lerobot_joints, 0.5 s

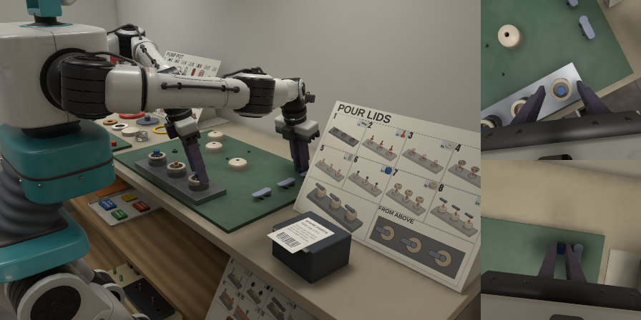R joints 82 20 -94 50 -99 67 -147, 672 -198 28, 25 0 -97, 0 -100 -1, 18. L joints 93 -2 -102 103 76 -76 87, 363 -99 74, 23 -9 -97, -35 -94 0, 74. Torso joints 313. Base. Camera -210 -927 528, 61 70 -39, 75 -66 -1
{"right_j1.pos": 81.6, "right_j2.pos": 20.5, "right_j3.pos": -93.8, "right_j4.pos": 50.3, "right_j5.pos": -99.2, "right_j6.pos": 67.5, "right_j7.pos": -147.3, "right_grip.pos": 14, "left_j1.pos": 93.0, "left_j2.pos": -1.8, "left_j3.pos": -101.9, "left_j4.pos": 103.2, "left_j5.pos": 75.8, "left_j6.pos": -76.4, "left_j7.pos": 87.5, "left_grip.pos": 58, "t1.pos": 312.7, "forward.pos": 0.0, "left.pos": 0.0, "turn_left.pos": 0.0}

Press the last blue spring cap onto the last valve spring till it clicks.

{"right_j1.pos": 81.6, "right_j2.pos": 20.4, "right_j3.pos": -93.8, "right_j4.pos": 50.4, "right_j5.pos": -99.2, "right_j6.pos": 67.6, "right_j7.pos": -147.2, "right_grip.pos": 7, "left_j1.pos": 94.7, "left_j2.pos": 2.7, "left_j3.pos": -99.2, "left_j4.pos": 103.6, "left_j5.pos": 79.3, "left_j6.pos": -77.7, "left_j7.pos": 82.5, "left_grip.pos": 58, "t1.pos": 312.7, "forward.pos": 0.1, "left.pos": 0.0, "turn_left.pos": 0.0}
